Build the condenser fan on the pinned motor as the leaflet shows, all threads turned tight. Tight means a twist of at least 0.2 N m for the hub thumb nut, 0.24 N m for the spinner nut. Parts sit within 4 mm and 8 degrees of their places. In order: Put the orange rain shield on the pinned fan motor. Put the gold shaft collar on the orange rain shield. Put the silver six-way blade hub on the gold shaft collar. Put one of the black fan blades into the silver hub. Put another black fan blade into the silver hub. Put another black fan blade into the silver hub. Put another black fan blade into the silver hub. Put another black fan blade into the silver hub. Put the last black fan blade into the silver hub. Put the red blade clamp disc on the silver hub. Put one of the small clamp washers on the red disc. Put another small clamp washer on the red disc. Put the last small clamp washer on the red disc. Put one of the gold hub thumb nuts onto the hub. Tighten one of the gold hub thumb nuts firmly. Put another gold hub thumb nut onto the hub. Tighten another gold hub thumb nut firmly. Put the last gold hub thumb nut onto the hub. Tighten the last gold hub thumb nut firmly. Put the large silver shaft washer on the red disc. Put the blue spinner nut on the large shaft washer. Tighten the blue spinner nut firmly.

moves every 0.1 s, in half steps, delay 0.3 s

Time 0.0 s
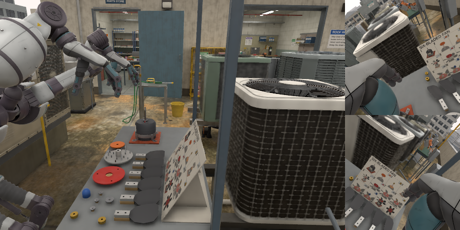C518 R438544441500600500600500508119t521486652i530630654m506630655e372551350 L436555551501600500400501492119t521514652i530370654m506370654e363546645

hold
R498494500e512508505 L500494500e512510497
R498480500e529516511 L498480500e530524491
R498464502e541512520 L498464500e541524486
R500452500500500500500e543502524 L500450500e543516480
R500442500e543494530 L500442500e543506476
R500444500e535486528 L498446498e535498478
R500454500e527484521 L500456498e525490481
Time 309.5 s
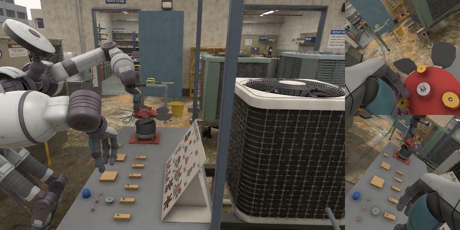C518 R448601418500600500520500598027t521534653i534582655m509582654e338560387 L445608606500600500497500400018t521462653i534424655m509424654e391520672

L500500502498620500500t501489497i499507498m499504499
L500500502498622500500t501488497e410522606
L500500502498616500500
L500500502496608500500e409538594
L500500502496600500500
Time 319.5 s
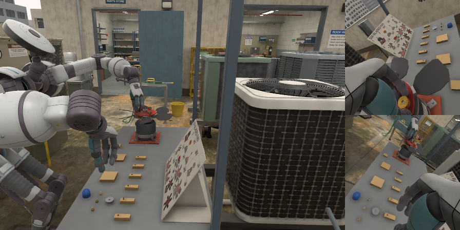C518 R447601418500600500520500598027t521534653i534582655m509582654e338560387 L445608607500600501438499579026t521466653i533419654m509420654e355541711

L502500498500426498500
L500500498502422498500
L500500498502414500500e555478460
L502502498502406500500e572468441
L504500498502398500500
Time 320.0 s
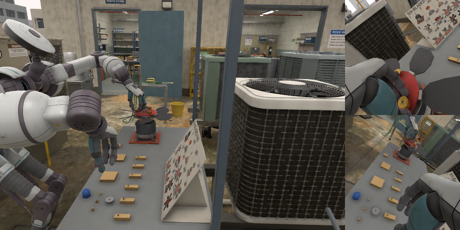C518 R447601418500600500520500598027t521534653i534582655m509582654e338560387 L445608606500600500404500529027t521466653i533418654m509419654e356537710

L502500496504388500500e597466409
L500500496504382500500t500497500i500502500m500502500e600470397
L500500496504378502500t500494500i500504500m500505500e592462388
L500500496504382502500i500504500e575440385
L500500498504396502500t500500499i500505500m500505500e554434396
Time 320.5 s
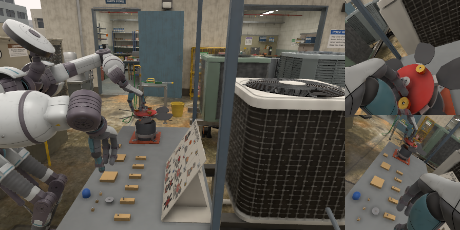C518 R448601418500600500520500598027t521534653i534582655m509582654e338560387 L445608606500600498410499457028t521466653i533418654m509418654e374531696

L500498498504420502500t501500500i500505500m500501500
L500500500504456502500i500505500m500500499
Lt501497499i500501499m500502499
Lt501492498i499502499m500504499
L498500500
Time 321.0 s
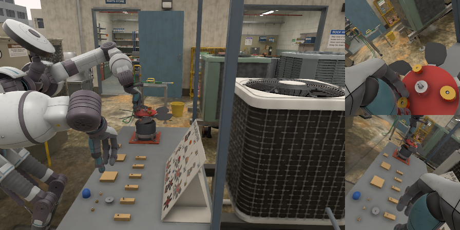C518 R448601417500600500520500598027t521534653i534582655m509582654e338560387 L445608605501600499491499400020t521464653i534424655m509422655e390520673

Lt500494499m500502499
L500500500500502502500t500494499m500503499
L498500500500526502500t500493499i500503499
L498500502498558500500e472488532
L498500502498590500500t500493498m500504499
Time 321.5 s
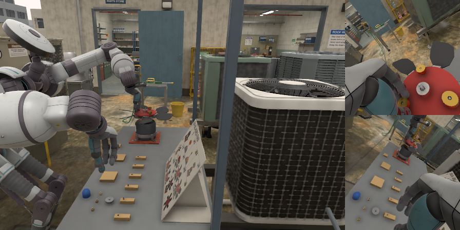C518 R448601418500600500520500598027t521534653i534582655m509582654e338560387 L445608606500600500497500400018t521462653i533425655m509424654e391521671

L498498502498612500500t501492498i499504499e434498581
L500500502498622500500t501490497m500505498
L500500502498622498500i499505498e408522606
L500500502498614498500t500490497
L500498502496608498500e409538590
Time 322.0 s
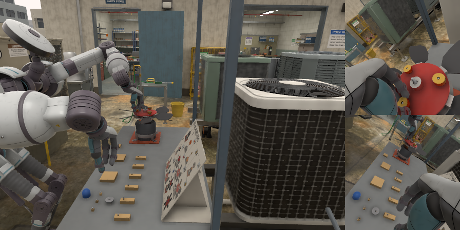C518 R447601417500600500520500598027t521534653i534582655m509582654e338560387 L445608606499600500445499417017t522462653i534425654m509424654e383520681

L500498502496600500500i499504499
L500498502496590500500e434532557
L500498500496582500500
L500498500496576500500
L500500500496570500500e476522520
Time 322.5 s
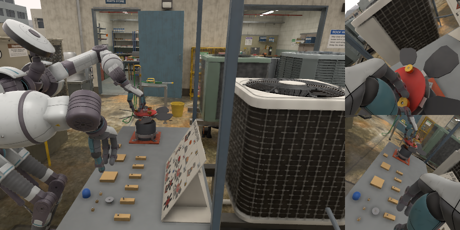C518 R447601418500600500520500598027t521534653i534582655m509582654e338560387 L445608606499600502400499499016t522462653i534425654m509424654e362527703

L502498500496568500500
L502498500498566500500e499548514
L502498500498566500500e511574511
L500500500498568502500
L500498500498572502500
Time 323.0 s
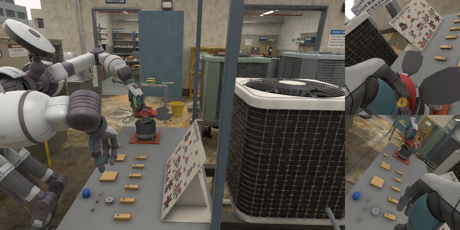C518 R448601418500600500520500598027t521534653i534582655m509582654e338560387 L445608606500600501421499561017t522461653i533425654m509424654e354532710

L500498498498578502500t499491498
L500500500500586502500
L500500500500594502500e567526459
L500500500500602502500
L500498498502608502500e587512432
